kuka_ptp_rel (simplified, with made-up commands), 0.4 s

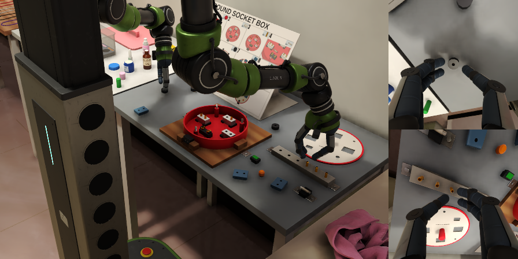R joints 9 -3 80 -28 -59 -119, 441 -305 58, -8 13 -99, -51 85 15, 15, tips 0 -17 145, 12 16 147, -12 15 147. L joints 24 3 70 21 -102 36, 393 324 39, 3 6 -100, -49 -87 -7, 33, tips 0 26 146, 12 -24 147, -12 -24 147. Torso joints 816. Base. Camera -493 -922 836, 53 65 -55, 77 -63 1

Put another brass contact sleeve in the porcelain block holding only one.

R: PTP_REL {A1 0.40, A2 0.65, A3 -3.00, A4 -0.05, A5 2.36, A6 0.76}
R: GRIP(14.9)
L: GRIP(32.5)
